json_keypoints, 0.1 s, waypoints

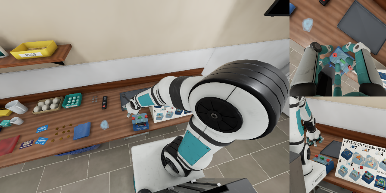R 440 187 243, 41 20 -89, -20 -93 -30, 50, tips 0 -33 147, 31 -10 146, 19 27 146, -20 27 146, -31 -10 147. Base. Camera 17 171 881, 63 -14 -76, -21 -98 0
{"arm": {"points": [391.1, 163.1, 349.3, 447.5, 219.9, 253.3, 433.3, 154.6, 231.9], "thumb": [0.0, -33.3, 146.8], "index": [31.5, -10.4, 146.4], "middle": [19.1, 26.6, 146.4], "ring": [-19.6, 26.8, 146.5], "little": [-31.2, -10.3, 146.7]}, "base": [0.0, 0.0, 0.000]}

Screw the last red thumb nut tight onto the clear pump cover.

{"done": true}
